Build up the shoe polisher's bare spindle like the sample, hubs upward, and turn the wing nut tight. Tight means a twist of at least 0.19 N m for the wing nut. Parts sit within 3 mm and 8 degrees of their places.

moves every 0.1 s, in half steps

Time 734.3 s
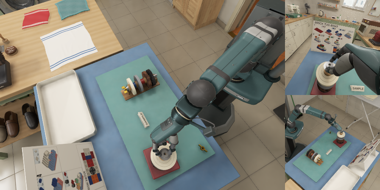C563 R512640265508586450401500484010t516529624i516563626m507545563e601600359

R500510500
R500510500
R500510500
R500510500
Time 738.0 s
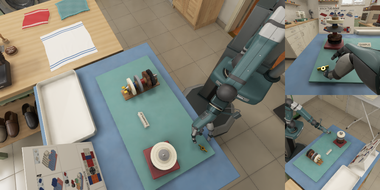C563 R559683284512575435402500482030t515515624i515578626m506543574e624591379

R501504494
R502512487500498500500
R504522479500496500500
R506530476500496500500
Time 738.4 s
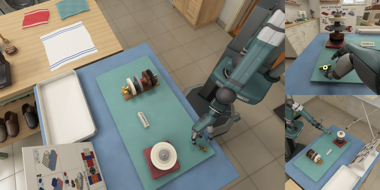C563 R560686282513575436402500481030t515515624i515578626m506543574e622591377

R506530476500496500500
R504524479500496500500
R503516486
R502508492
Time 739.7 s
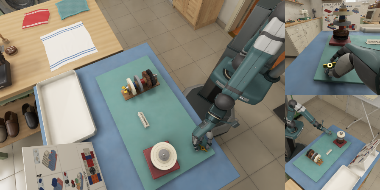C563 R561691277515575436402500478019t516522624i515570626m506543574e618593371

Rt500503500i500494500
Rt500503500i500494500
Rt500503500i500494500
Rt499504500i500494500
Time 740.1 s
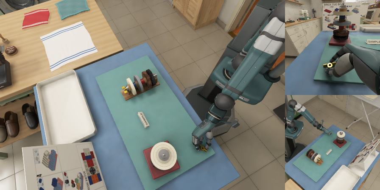C563 R561691277515575436402500478012t516526624i515562626m506543574e618593371

Ri500494500
Rt500504500i501494500
Rt500504500i501493500
Rt500502500i500497499
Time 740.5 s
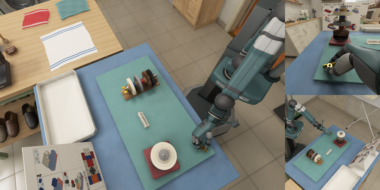C563 R561691277515575436402500478007t515528625i516557627m506543574e618593371

Rt500505499i501493497m500500499
Rt501512497i502488495m500500497
Rt501517495i503484494
Rm500500497
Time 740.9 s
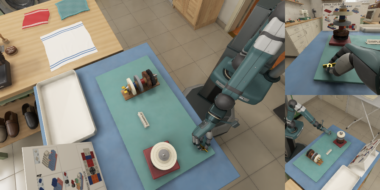C563 R561691277515575436402500478005t515529624i516555625m506543572e618593371

Rt501517495m500500497
Ri502484494m500500497
Rm500500497
hold
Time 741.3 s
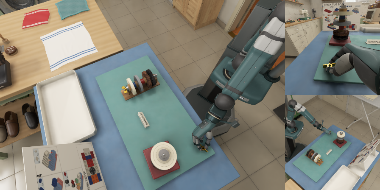C563 R561691277515575436402500478005t515529624i516555626m506544568e618593371

Rm500500497
hold
Rt502516495m500500497
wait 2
Rt501514496i502487495m500501498
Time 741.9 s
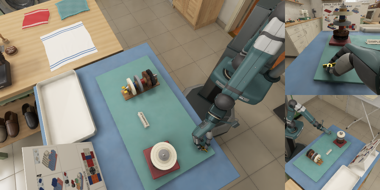C563 R561691277515575436402500478005t515529624i516555626m506544565e618593371

Rt501509498i502491497
Rt500507498i501493497
hold
R500498500t501508498
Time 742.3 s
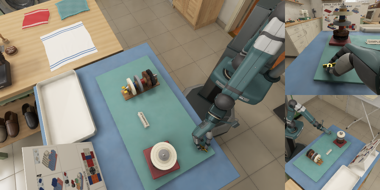C563 R561691277515575436402500478006t515529624i516556625m506545563e618593371

R500488500i501493498
R497472501
R490444497
R480418495500502500500
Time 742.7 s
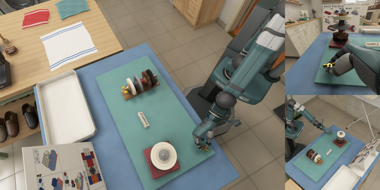C563 R560685277514576436402500478006t515529624i516556626m506545563e620592374

R468402493500504500500
R455394491500506500500
R442396486500508500500
R432402484500508500500
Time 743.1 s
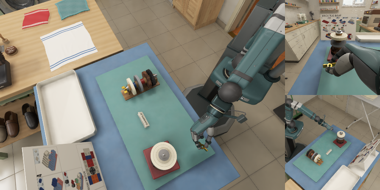C563 R551663274511576436402500483006t515529624i516556626m506545563e624591379

R421410480500510500500
R412418478500510500500t501509498i502490497
R404428478499510502500t501511497i502489496
R399440478499510502500t501513497i502487496
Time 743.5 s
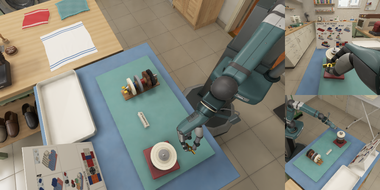C563 R535647270508576435401500489006t515529624i516556626m506545563e617593373

R404458478497510501500t501514496i502486495
R413476481497510501500t501516495i502485494
R437492488i503484493
R461500494499504502500
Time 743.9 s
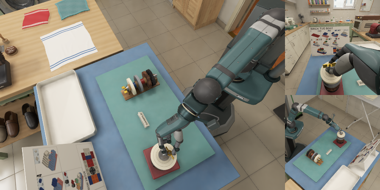C563 R516639266503576435400500496005t515530624i516556626m506545563e606597364

R481500497t501514496i502486495
Rt501509498i501492497
Rt501507498i501493498
hold
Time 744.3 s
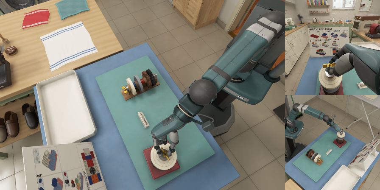C563 R512639265502575434400500497006t515529624i516556626m506545563e604598363

hold
R497502501m500500501
R496506500
R497508501
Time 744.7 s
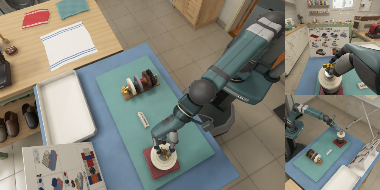C563 R511640265502575434400500497006t515529624i516556626m506545563e604598363

R500510500
R500508500
R500510500
R500510500
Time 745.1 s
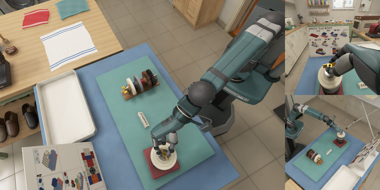C563 R511642265502575434400500497006t516529624i516556626m506545564e604598363

R500510500
R500510500
R500508500
R498506499t501509498i501492497
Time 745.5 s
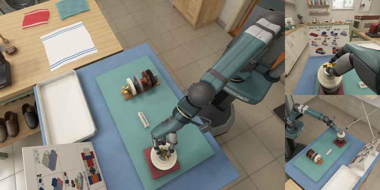C563 R512643265502575434400499497006t516529624i516556626m506545564e604598363

Rt501511498i502490497m500500499
Rt501512497i502489496
Rt501514496i502488495
R500504500501500498500t501511497i501490496
R508498502t500504499i500497499
R516492504503498499500t500498500i500501500
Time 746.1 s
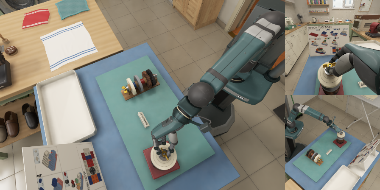C563 R512643265502575434400500497006t516530624i516557626m506545563e604598363

R520488505515488501500t500495500i500502500
R518488509529480504500t500492500i500501499
R512490515536474505500t500484501i500514498m500499505
R511492523536472505500t500487500i501515496m500499504
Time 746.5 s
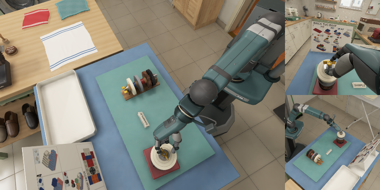C563 R515642267508586449401500485020t516522624i515570627m506544564e604598362

R515494523536468509500t500494500i501514496m500499508
R519496521535464511500i501509497m500500506
R519496516534460513500i500504499m500500506
R517496511531460514500i499498500
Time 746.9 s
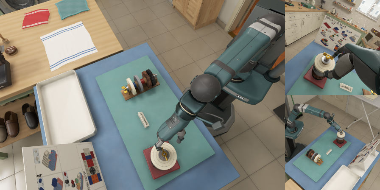C563 R519642273510596476409499459035t516515624i516587623m506543572e603599361

R509498505519474507500i499495501
Ri500492501
Ri500491501
R502500501500500500500i500490501
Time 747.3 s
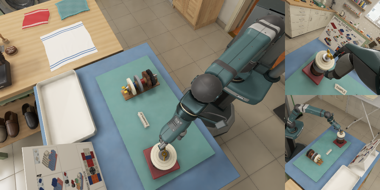C563 R519641274509598485414500449033t516516624i515584624m506543574e602600360

Ri500491501
Ri501491501
R498500499
R488500496500502500500
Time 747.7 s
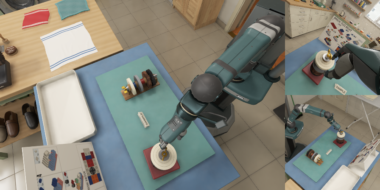C563 R519641274509599485414500449029t516516624i515577625m506543574e602600360

R479500492
R475500483i500499500
R477500475i500503500
R486500466500498500500i500504500
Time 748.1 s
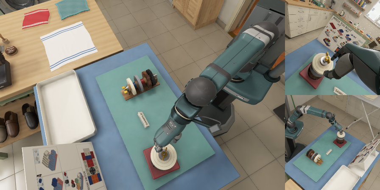C563 R515641271509599485414500450028t516516624i515575625m506543574e597603356

R500500464500496500500
R516500468499494502500
R527500478499494502500
R535498489500494500500
